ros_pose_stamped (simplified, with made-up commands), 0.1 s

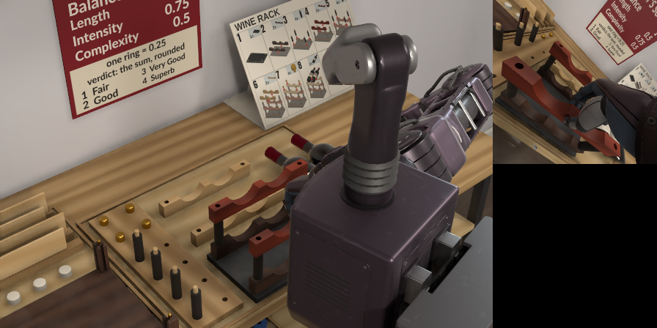R 364 -327 164, -2 -1 -100, 98 -20 -2, 18, tips 13 24 105, 19 55 105, 6 55 105, -8 36 47, -18 35 43. Base. Camera -299 670 1209, 50 -62 -61, -78 -62 -1
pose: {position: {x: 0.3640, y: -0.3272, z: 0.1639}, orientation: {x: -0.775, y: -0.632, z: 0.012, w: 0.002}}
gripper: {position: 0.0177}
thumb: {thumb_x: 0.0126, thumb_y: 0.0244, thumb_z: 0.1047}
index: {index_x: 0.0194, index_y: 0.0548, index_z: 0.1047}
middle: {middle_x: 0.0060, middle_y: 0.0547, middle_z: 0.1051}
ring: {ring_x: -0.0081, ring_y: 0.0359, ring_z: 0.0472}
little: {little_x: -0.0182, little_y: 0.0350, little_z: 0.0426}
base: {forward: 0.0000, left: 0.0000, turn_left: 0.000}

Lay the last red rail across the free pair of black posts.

pose: {position: {x: 0.3637, y: -0.3272, z: 0.1689}, orientation: {x: -0.775, y: -0.632, z: 0.011, w: 0.002}}
gripper: {position: 0.0232}
thumb: {thumb_x: 0.0126, thumb_y: 0.0209, thumb_z: 0.1047}
index: {index_x: 0.0184, index_y: 0.0589, index_z: 0.1047}
middle: {middle_x: 0.0060, middle_y: 0.0583, middle_z: 0.1051}
ring: {ring_x: -0.0083, ring_y: 0.0351, ring_z: 0.0477}
little: {little_x: -0.0180, little_y: 0.0350, little_z: 0.0425}
base: {forward: 0.0001, left: -0.0001, turn_left: 0.000}
